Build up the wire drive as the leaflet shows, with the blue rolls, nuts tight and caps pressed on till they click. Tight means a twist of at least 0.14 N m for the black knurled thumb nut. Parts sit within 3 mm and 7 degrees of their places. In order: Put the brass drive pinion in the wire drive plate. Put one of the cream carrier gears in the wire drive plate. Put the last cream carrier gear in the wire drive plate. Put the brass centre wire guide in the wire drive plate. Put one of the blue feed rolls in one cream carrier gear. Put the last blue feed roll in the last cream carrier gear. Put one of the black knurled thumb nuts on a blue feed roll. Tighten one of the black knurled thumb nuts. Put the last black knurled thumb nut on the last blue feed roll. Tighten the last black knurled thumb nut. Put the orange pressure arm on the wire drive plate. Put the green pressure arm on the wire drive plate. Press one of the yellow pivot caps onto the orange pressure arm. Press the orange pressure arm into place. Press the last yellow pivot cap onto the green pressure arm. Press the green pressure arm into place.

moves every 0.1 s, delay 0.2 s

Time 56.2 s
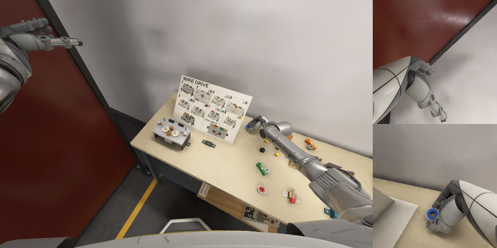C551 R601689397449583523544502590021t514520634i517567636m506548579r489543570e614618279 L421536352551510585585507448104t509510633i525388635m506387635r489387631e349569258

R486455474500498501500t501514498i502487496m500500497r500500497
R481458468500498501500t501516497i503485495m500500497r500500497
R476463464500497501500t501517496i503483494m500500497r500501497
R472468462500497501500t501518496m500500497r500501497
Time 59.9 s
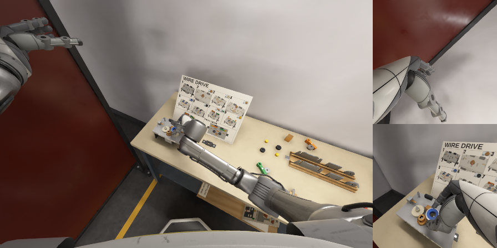C551 R485660371445583512525503597021t514520634i517567635m507549568r489547560e570636280 L421536352551510585585507448104t509510633i525388635m506387635r489387631e349569258

Rt502519496
Rt502518497
Rt502518497
R501500499t502518497
R501503499500500499500t502518496
R502505499499500499500t502519496
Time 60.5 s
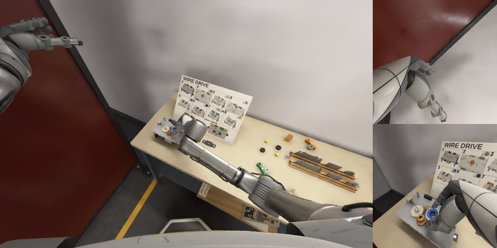C551 R485660371445583512525503597021t514520634i517567635m507549568r489547560e570636280 L421536352551510585585507448104t509510633i525388635m506387635r489387631e349569258

R502505499499500499500t502519496
R501505500499500499500t502518497
R501505499t502518497
R501505499t502518497
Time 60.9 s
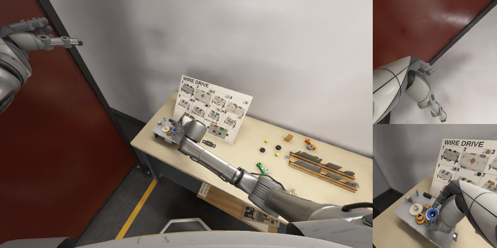C551 R485663371446583511525503597021t514521634i517567635m507549568r489547560e570636280 L421536352551510585585507448104t509510633i525388635m506387635r489387631e349569258

R501505499t502519496
R501504499t502519496
R501503499t502519496
R501502499t502518497
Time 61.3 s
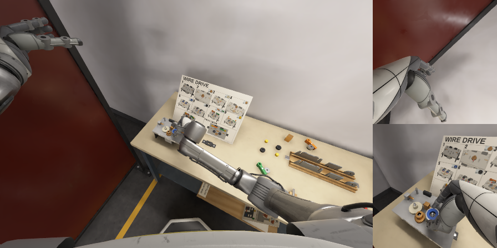C551 R485665371446584511525504597021t514520634i517567635m507549568r489547560e569636280 L421536352551510585585507448104t509510633i525388635m506387635r489387631e349569258

R501502499t502518497
R502502499t502518497
Rt502519496
Rt502519496
